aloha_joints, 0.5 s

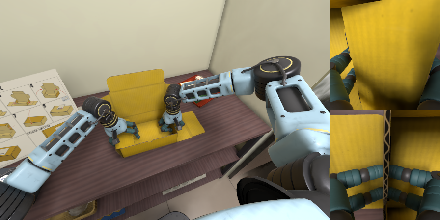R joints 94 47 -120 98 -91 62 147, 471 -230 3, 0 0 -100, 12 99 0, 0, tips 18 -6 108, 19 8 107, -19 8 108, -19 -7 107. L joints 56 12 -64 76 -117 87 137, 498 -16 27, -3 -24 -97, 11 96 -24, 85, tips 19 51 132, 19 -51 132, -19 -51 132, -19 50 132. Torso joints 675. Base. Camera 124 -34 575, 61 -28 -74, -42 -91 0
[0.982, 0.209, -1.114, 1.321, -2.043, 1.513, 2.393, 0.76, 0.019, 0.051, 0.132, 0.019, -0.051, 0.132, -0.019, -0.051, 0.132, -0.019, 0.050, 0.132, 1.642, 0.824, -2.096, 1.712, -1.592, 1.089, 2.568, 0.00, 0.018, -0.006, 0.108, 0.019, 0.008, 0.107, -0.019, 0.008, 0.108, -0.019, -0.007, 0.107, 0.675, 0.000, 0.000, 0.000]

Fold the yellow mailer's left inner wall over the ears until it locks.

[1.003, 0.206, -1.089, 1.341, -2.016, 1.540, 2.408, 0.58, 0.019, 0.038, 0.131, 0.019, -0.041, 0.133, -0.019, -0.041, 0.133, -0.019, 0.035, 0.131, 1.635, 0.822, -2.100, 1.707, -1.596, 1.082, 2.568, 0.00, 0.019, -0.003, 0.106, 0.019, 0.003, 0.106, -0.019, 0.005, 0.107, -0.019, -0.003, 0.105, 0.675, 0.000, 0.000, 0.000]
